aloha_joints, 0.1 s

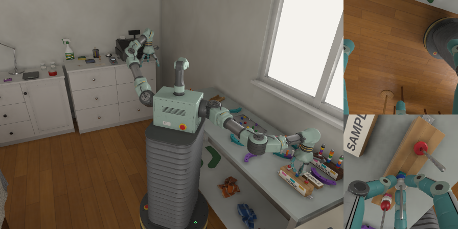R joints 95 135 -85 78 -137 121 -53, -74 -743 100, 0 0 -100, -70 72 0, 15, tips 0 -16 147, 14 8 147, -14 8 147. L joints 141 42 -128 60 -111 138 -131, 498 414 398, 0 0 -100, 0 -100 0, 142, tips 0 82 147, 71 -41 147, -71 -41 147. Torso joints 318. Base. Camera -1323 -427 1044, 82 29 -49, 34 -94 2
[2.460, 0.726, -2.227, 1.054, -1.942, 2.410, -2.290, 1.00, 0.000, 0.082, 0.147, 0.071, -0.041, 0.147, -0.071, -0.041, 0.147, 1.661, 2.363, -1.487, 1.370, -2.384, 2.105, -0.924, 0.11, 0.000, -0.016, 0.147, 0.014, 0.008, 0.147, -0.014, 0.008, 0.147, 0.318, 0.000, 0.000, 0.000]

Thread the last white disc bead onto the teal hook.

[2.460, 0.725, -2.227, 1.054, -1.942, 2.410, -2.289, 1.00, 0.000, 0.082, 0.147, 0.071, -0.041, 0.147, -0.071, -0.041, 0.147, 1.663, 2.362, -1.489, 1.367, -2.384, 2.103, -0.925, 0.13, 0.000, -0.018, 0.147, 0.016, 0.009, 0.147, -0.016, 0.009, 0.147, 0.318, 0.000, 0.000, 0.000]
